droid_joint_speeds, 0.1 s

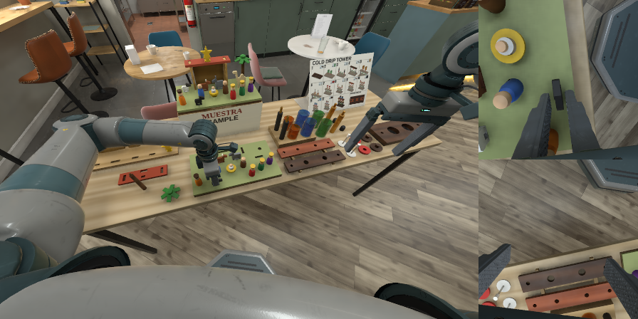R joints 91 65 -74 122 100 -104 59, 479 -352 280, 0 0 -100, 0 100 0, 128. L joints 71 39 -88 128 -108 91 21, 446 142 60, 1 -1 -100, -93 -36 0, 21. Torso joints 661. Base. Camera 129 7 638, 60 7 -80, 11 -99 0

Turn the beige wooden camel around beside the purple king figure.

[0.00, 0.00, 0.00, 0.00, 0.00, 0.00, 0.00, 0.00, 0.22, 0.11, 0.28, 0.02, 0.39, 0.19, 0.61, 0.84, -0.001, 0.000, 0.000, 0.00]
